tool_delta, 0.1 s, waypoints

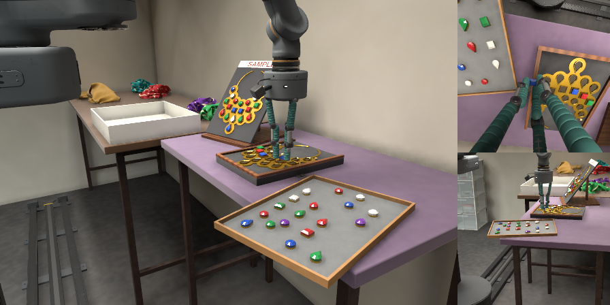R 127 255 796, -1 100 -1, -99 -1 16, 19. Camera 325, -1 30 95, 100 3 0

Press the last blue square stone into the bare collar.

R424533504500499505495
